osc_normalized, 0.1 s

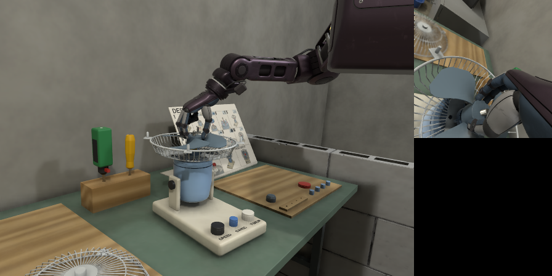R 437 -183 227, 6 -5 -100, 77 64 1, 30, tips 13 16 104, 20 56 105, 5 62 106, -8 36 47, -18 35 43. Base. Camera 92 446 363, 43 -88 -20, -89 -45 4

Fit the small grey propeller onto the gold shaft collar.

[0.000, 0.000, 0.000, 0.000, 0.000, 0.000, 0.04, 0.000, -0.026, 0.000, 0.000, 0.035, 0.002, 0.002, 0.027, 0.001, 0.000, 0.000, 0.000, 0.000, 0.000, 0.000, 0.000, 0.000, 0.000]
